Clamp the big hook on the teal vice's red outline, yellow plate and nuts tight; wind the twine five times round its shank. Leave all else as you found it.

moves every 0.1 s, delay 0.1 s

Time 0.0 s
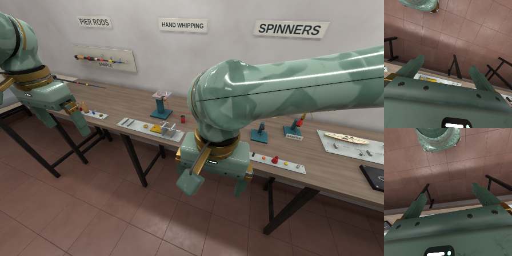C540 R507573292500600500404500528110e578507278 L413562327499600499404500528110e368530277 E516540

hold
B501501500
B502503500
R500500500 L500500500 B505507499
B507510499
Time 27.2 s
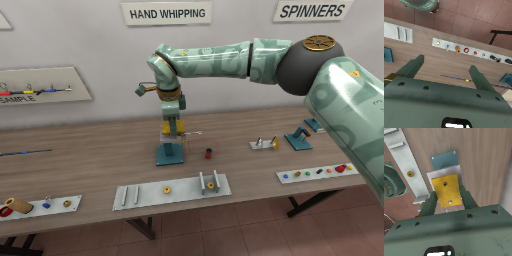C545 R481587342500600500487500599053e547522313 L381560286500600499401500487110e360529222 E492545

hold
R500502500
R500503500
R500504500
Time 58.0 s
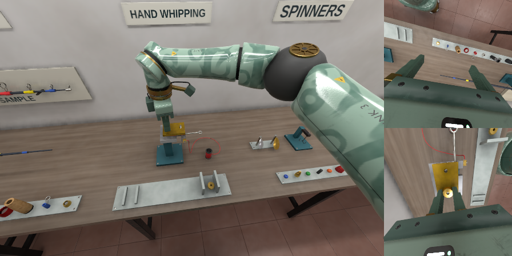C545 R476585341500600500516500401022e542525313 L381560286500600499401500487110e360529222 E492545

R500500499500557500512
R500500499500536500500
R501500500500514500500
hold
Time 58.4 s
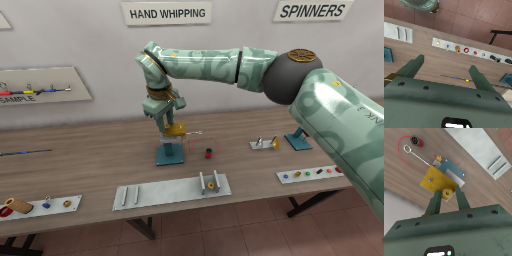C545 R476585341500600500444500417034e542527313 L381560286500600499401500487110e360529222 E492545

R500499500500496500500
R500499499500476500500
R500499499500455500500
R500499499500445500500
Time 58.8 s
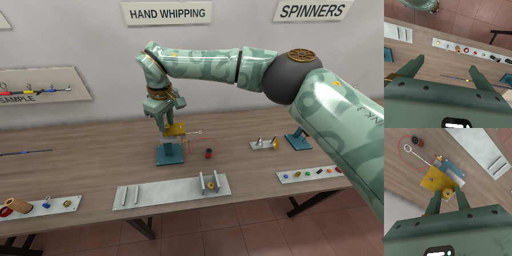C545 R476585341500600500462500407034e542526313 L381560286500600499401500487110e360529222 E492545

R500499500500443501500
R500499500500443501500
R501499500500443500500
R500499499500443500500
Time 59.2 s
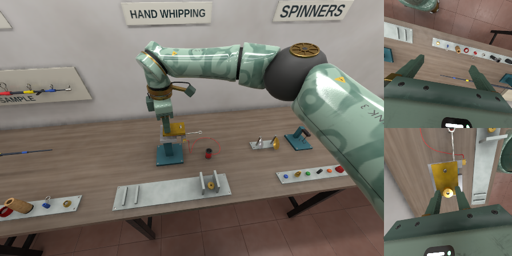C545 R476585341500600500533500406034e543524313 L381560286500600499401500487110e360529222 E492545

R500499499500443500500
R500499500500443500500
R501500500500442500500
R500500500500443500500
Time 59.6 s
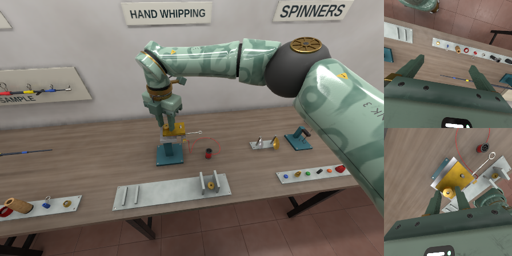C545 R476585341500600500592500462034e542522312 L381560286500600499401500487110e360529222 E492545

R500500500500447500500
R500499499500466501500
hold
R501499500500498500500
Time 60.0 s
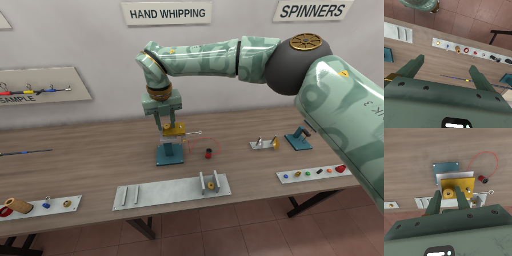C545 R476585341500600500595500532034e542521312 L381560286500600499401500487110e360529222 E492545

hold
hold
R500499499500501500466
hold
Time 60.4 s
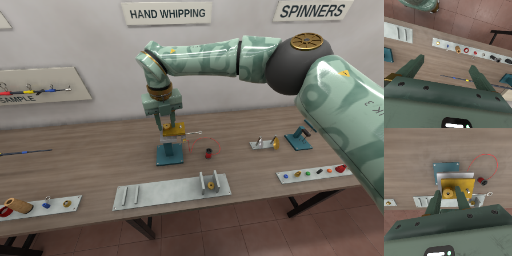C545 R476585341500600500595500533034e542521312 L381560286500600499401500487110e360529222 E492545

hold
hold
R500500499500503500500
R500500499500520500500
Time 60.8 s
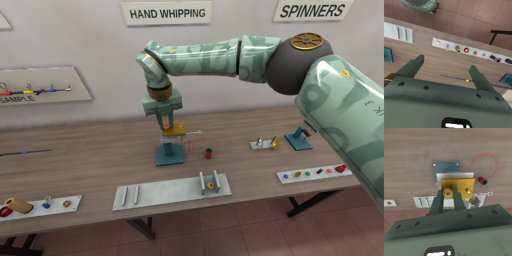C545 R476585341500600500595500531022e541521312 L381560286500600499401500487110e360529222 E492545

R500500499500539500500
R500500499500548500500
R500500499500549500500
R500500499500549500500
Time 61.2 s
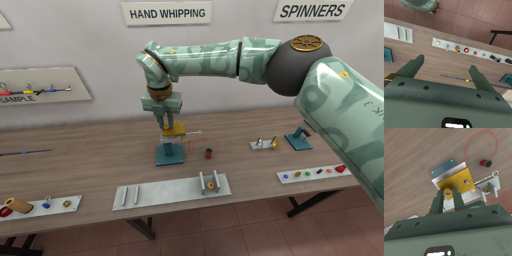C545 R476585341500600500597500477022e542522312 L381560286500600499401500487110e359529222 E492545

R500500499500550500500
R500500499500550500500
R500500499500550500500
R500500499500550500500
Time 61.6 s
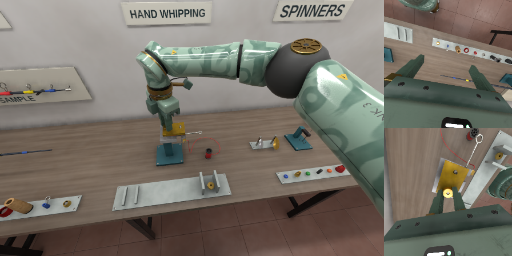C545 R476585341500600500557500418022e542523312 L381560286500600499401500487110e359529222 E492545

R500500499500548500500
R500499499500490500500
hold
hold
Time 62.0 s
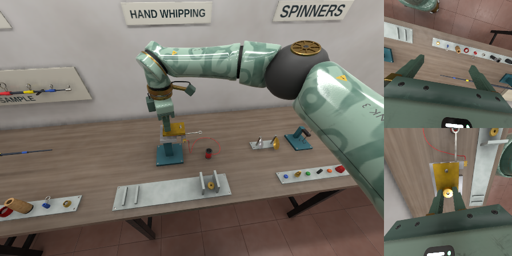C545 R476585341500600500540500408022e542524312 L381560286500600499401500487110e360529221 E492545

hold
hold
R500499499500511500500
R500499499500522500500
R500499500500529500500
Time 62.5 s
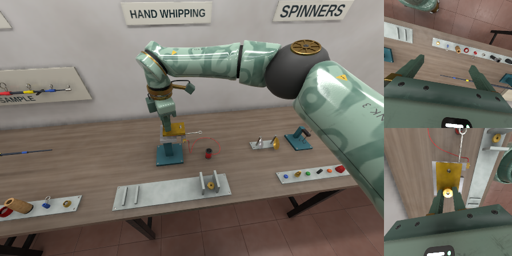C545 R476585341500600500536500407022e542524312 L381560286500600499401500487110e360529222 E492545

R501499500500528500500
R501500500500518500500
R501500499500508500500
hold
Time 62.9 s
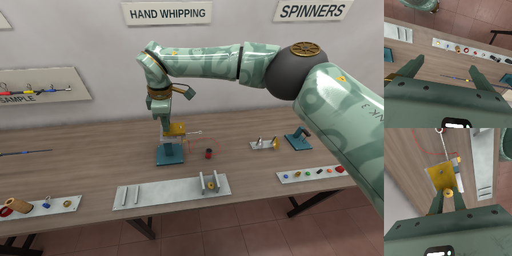C545 R476585341500600500503500400023e543524313 L381560286500600499401500487110e360529222 E492545

hold
R500500499500501500513
hold
hold
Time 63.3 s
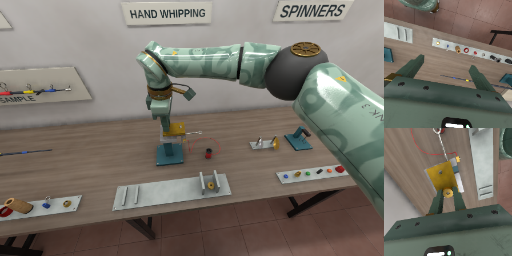C545 R476585341500600500501500400036e543524313 L381560286500600499401500487110e360529222 E492545

R500499500
R500497500
R500487500
R502477499500497500500
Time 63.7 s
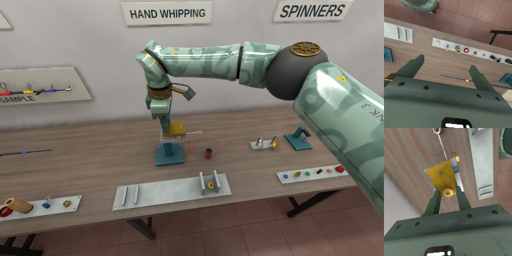C545 R476583341500600500501500400036e543523312 L381560286500600499401500487110e360529222 E492545

R507483493500480500500
R513495488500462500500
R517501485500452500500
R517500484499449500503
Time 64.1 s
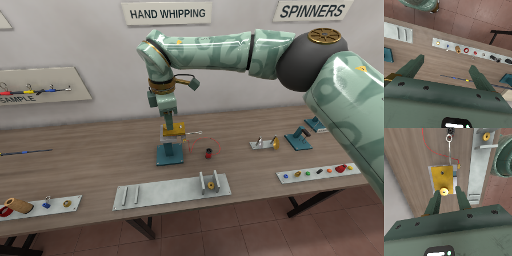C545 R479579338500600500537500407036e546520312 L381560286500600499401500487110e360529222 E492545

R517499484499449500500
R517499484500449500500
R517500484500449500500
R517499484500449500500
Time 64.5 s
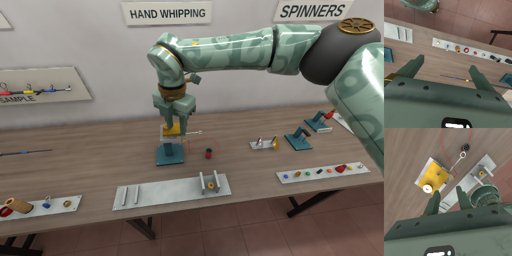C545 R487579331500600500591500458039e555517312 L381560286500600499401500487110e360529222 E492545

R517499485500449500500
R517499484500449500503
R517499484499448500500
R517499484499449500500
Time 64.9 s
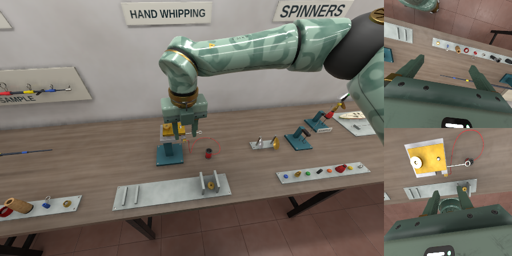C545 R494579324500600500592500540042e565513311 L381560286500600499401500487110e360529222 E492545

R517500484500449500500
R517500485500449500500
R517499485500449500500
R517501484499450500503
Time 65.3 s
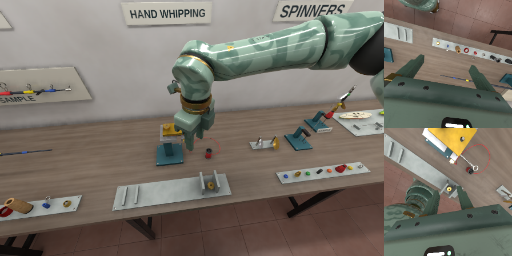C545 R501579318500600500548500588042e571511310 L381560286500600499401500487110e360529222 E492545

R518510482499456500500
R520523481500464500497
R521539480500479500500
R520550482500493500500
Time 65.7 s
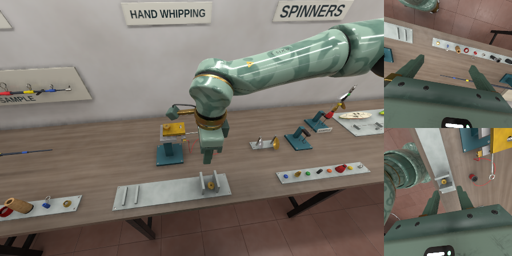C545 R509586311500600500490500600042e578512308 L381560286500600499401500487110e360529222 E492545

R514552487
R508547492
R504533496
R502519497
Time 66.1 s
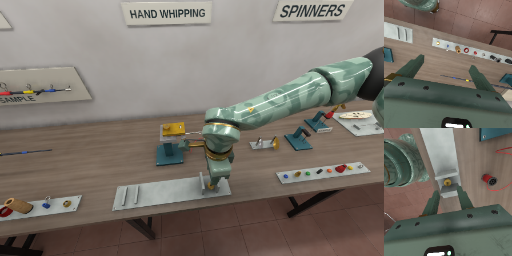C545 R514607306500600500488500599042e581523310 L381560286500600499401500487110e360529222 E492545

R501509499500500500500
hold
R501501500
hold
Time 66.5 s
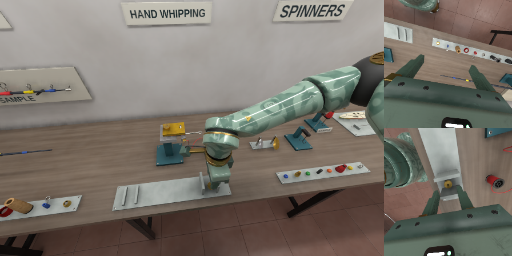C545 R514611306500600500488500599042e581527311 L381560286500600499401500487110e360529222 E492545

hold
hold
R500514499500500500496
R500528499500499500500
R500528500
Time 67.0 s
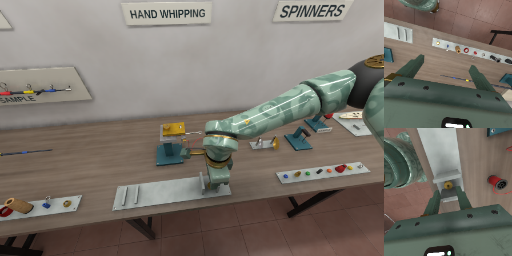C545 R514615306500600500488500599038e580529311 L381560286500600499401500487110e360529222 E492545

R500519500
R500513499
R500508499
R501506500
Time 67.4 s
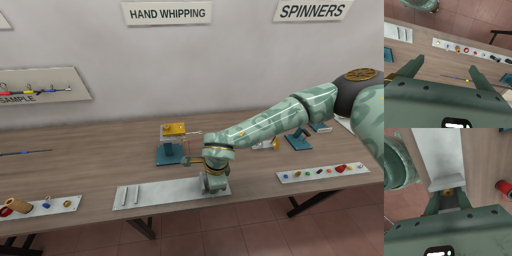C545 R514623305500600500487500599038e578535312 L381560286500600499401500487110e360529222 E492545

R501504500500500500462
R500502500
hold
hold
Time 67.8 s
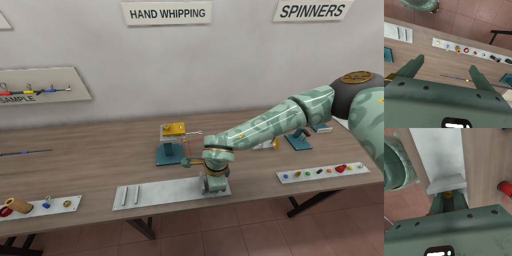C545 R514625306500600499487501599022e578536312 L381560286500600499401500487110e360529222 E492545

R500495500
R500473500
R499449501501498500500
R497438503500486500500
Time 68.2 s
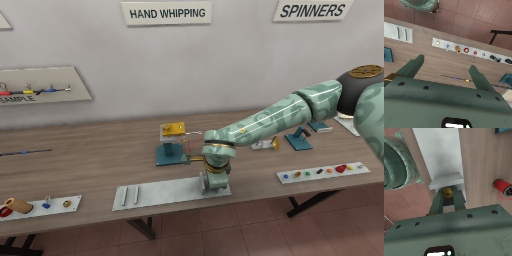C545 R514617306500600500487500599022e579533312 L381560286500600499401500487110e360529221 E492545

R494438507500471500500
R492442511499459500500
R490446514499452500500
R487451517500449500500
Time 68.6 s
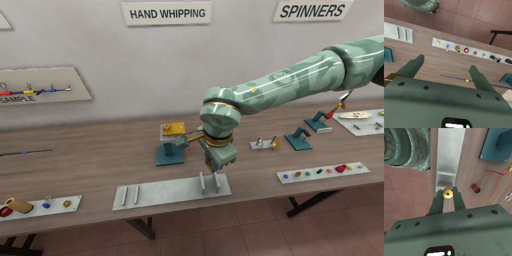C545 R512592309500600500445500583022e581516309 L381560286500600499401500487110e360529222 E492545

R484460521500448500500
R479476529500448500500
R474490536500448500500
R471498540501448501500
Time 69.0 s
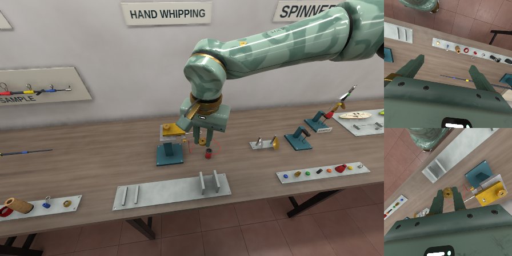C545 R504578320500600499403500523022e575506307 L381560286500600499401499487110e359529222 E492545

R470501541501450501500
R472504539501464500500
R476507534501480500500
R482507524501490500500
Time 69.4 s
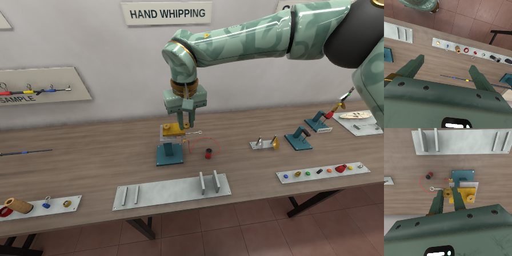C545 R492579336501600499407500464022e559508310 L381560286500600499401499487110e360529222 E492545

R489505515501495501500
R495502508501497501500
R498501504
hold
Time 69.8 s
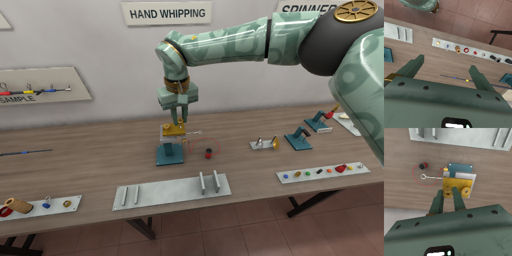C545 R488581343500600500410499456022e552512311 L381560286500600499401499487110e360529222 E492545

hold
R500500500
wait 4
R501500499
R502501499
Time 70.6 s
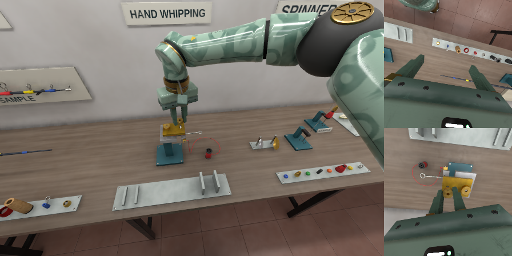C545 R487581343500600500410500456022e551512311 L381560286500600499401500487110e360529222 E492545

R501502499
R501503499
R500504500
R500505500
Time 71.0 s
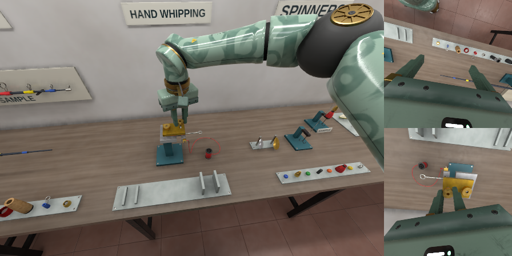C545 R488583343500600500410500457022e552513311 L381560286500600499401500487110e360529222 E492545

R500505499
R501505499
R500498500
hold
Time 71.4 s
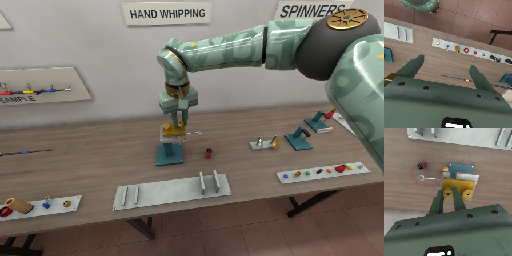C545 R488585343500600500410500457022e552514311 L381560286500600499401500487110e360529222 E492545

hold
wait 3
R501500499
R501501500
R500502500
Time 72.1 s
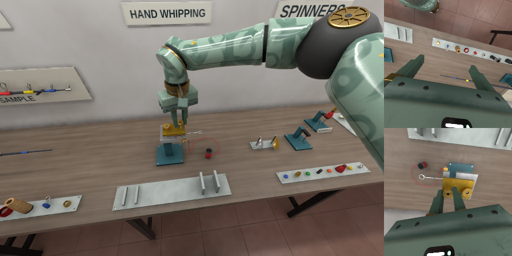C545 R488583343500600500410500456022e552514311 L381560286500600499401500487110e360529222 E492545

R499502500
R499502499
R500502499
R500502499
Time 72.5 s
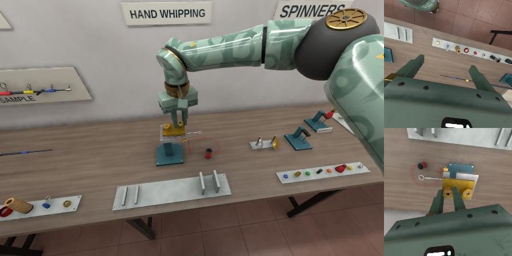C545 R487584343500600500410500457022e551514312 L381560286500600499401500487110e359529222 E492545

R501501499
R501501499
R501501500
R501501500
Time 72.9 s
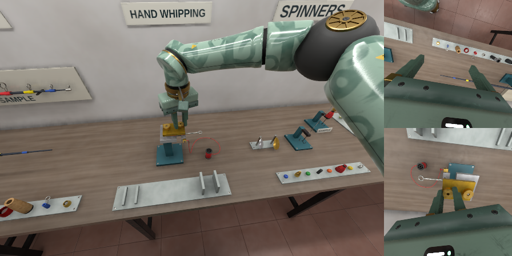C545 R488585343500600500410500456022e552514312 L381560286500600499401500487110e360529222 E492545

R501502501
hold
R500502501
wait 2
R500502500
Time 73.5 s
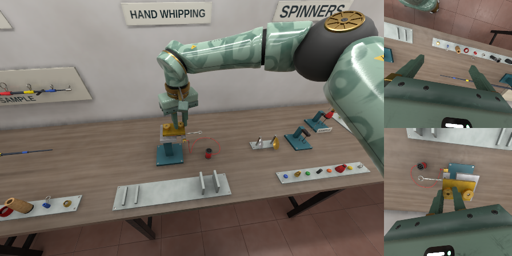C545 R488585343500600500410500457022e551515312 L381560286500600499401500487110e359529222 E492545

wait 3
R500502500500524500500
R500502500500549500500
R500502500500560500500
R500502500500561500500
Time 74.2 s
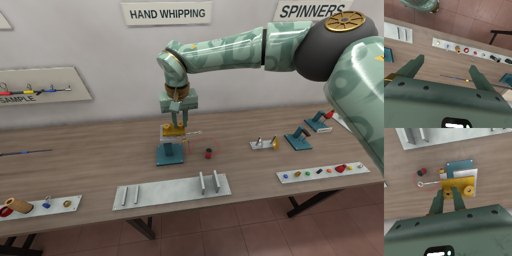C545 R488585343500600500401500489022e551515312 L381560286500600499401500487110e359529222 E492545

R500502500500561500500
R500502500500562500500
R500502500500562500500
R500502500500561500500
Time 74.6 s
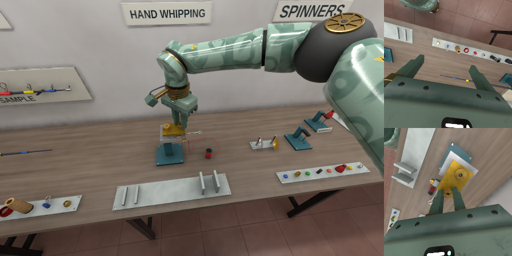C545 R488585343500600500429500571022e552515312 L381560286500600499401500487110e359529222 E492545

R500502500500561500500
R500502500500562500500
R500502500500562500500
R500502500500562500500
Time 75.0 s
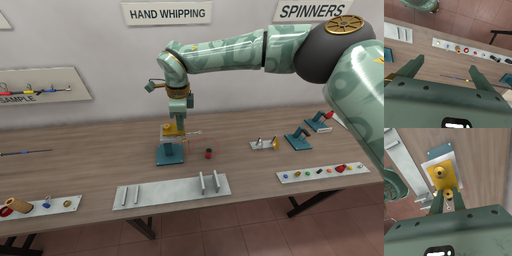C545 R488585343500600500510500600022e552516312 L381560286500600499401500487110e359529222 E492545

R500502501500562500500
R500502501500562500500
R500502501500561500500
R500502501500561500500
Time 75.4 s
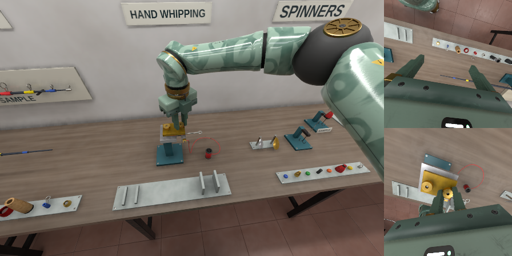C545 R488585343500600500584500554022e552517313 L381560286500600499401500487110e360529222 E492545

R500502501500562500500
R500502501500562500500
R500502501500562500500
R500502501500561500500
